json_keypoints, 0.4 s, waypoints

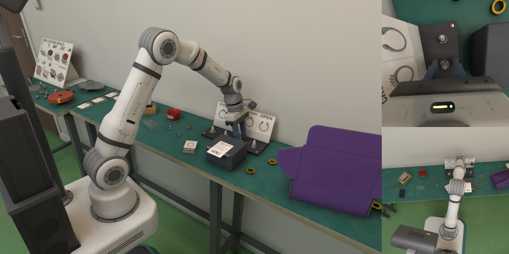R 608 -86 839, 4 -27 -96, -99 -16 0, 38. Base. Camera -162 -684 1442, 56 67 -50, 76 -65 -3
{"arm": {"points": [602.6, -54.0, 954.9, 636.4, -81.2, 839.3, 579.1, -90.8, 839.4]}, "base": [0.0, 0.0, 0.000]}

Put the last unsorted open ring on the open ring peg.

{"arm": {"points": [602.8, -53.9, 1056.0, 636.6, -81.2, 940.5, 579.3, -90.8, 940.6]}, "base": [-0.1, 0.0, 0.001]}
